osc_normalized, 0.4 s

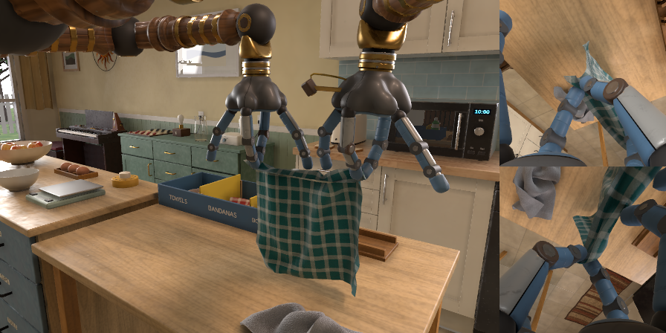R 566 -439 278, -2 8 -100, 97 -24 -4, 0, tips 0 -6 176, 75 0 179, -1 13 178, -146 0 158. L 564 -204 272, 0 -1 -100, 96 27 0, 0, tips 0 8 180, 115 0 177, 0 -11 180, -116 0 177. Base. Camera -70 -678 437, 77 60 -23, 61 -79 0

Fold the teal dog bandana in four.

[0.027, 0.140, 0.114, -0.088, -0.026, 0.178, 1.00, 0.000, 0.000, 0.000, 0.000, 0.000, 0.000, 0.000, 0.000, 0.000, 0.000, 0.000, 0.000, 0.028, 0.167, 0.136, 0.008, 0.002, -0.050, 1.00, 0.000, 0.000, 0.000, 0.000, 0.000, 0.000, 0.000, 0.000, 0.000, 0.000, 0.000, 0.000, 0.000, 0.000, 0.000]
